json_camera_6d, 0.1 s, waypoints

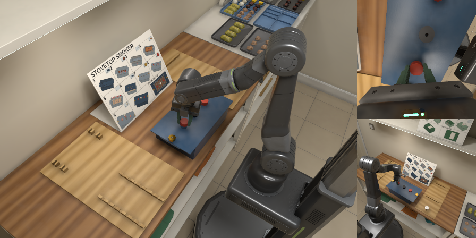R 24 10 1211, -7 66 75, 97 23 -11, 34. Base. Camera 1036, 7 -66 -75
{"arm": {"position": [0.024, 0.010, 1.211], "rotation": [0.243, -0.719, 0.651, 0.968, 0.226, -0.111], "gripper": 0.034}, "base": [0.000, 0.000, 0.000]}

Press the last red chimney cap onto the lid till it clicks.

{"arm": {"position": [0.024, 0.015, 1.215], "rotation": [0.251, -0.715, 0.652, 0.966, 0.230, -0.119], "gripper": 0.000}, "base": [0.000, 0.001, 0.000]}
